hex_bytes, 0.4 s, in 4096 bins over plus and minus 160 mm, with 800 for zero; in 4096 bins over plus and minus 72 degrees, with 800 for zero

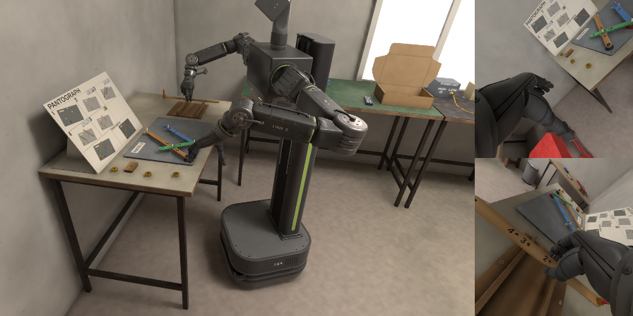R -221 619 1606, 0 100 0, -14 0 -99, 16, tips 12 24 104, 20 53 106, 5 53 105, -8 34 49, -18 33 45. L -59 505 807, 0 100 0, 97 0 -24, 81, tips 13 10 103, 18 -89 104, 3 -90 105, -11 -90 102, -24 -88 86. Base. Camera 699, 3 52 85, 100 -6 0

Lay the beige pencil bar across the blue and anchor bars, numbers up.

7FD8076EE800800800FBD8008008008008008008008008007F480C7F97FC80D7F9800800800800800800000800800800800800800800800800800800800800800800800800800
